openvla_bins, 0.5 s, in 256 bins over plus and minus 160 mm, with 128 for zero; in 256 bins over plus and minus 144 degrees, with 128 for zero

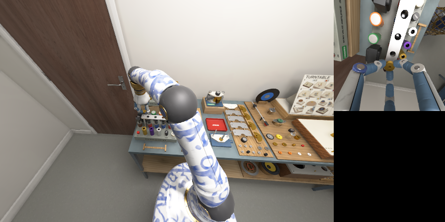R -140 -1 702, 0 67 75, -34 70 -62, 19, tips 0 -17 146, 15 10 146, -15 10 146. Base. Head 3 48. Camera 1613, 0 -67 -74

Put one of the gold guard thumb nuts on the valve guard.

118 134 129 128 127 126 8 128 128 128 128 128 128 128 128 128 128 128 128 128 128
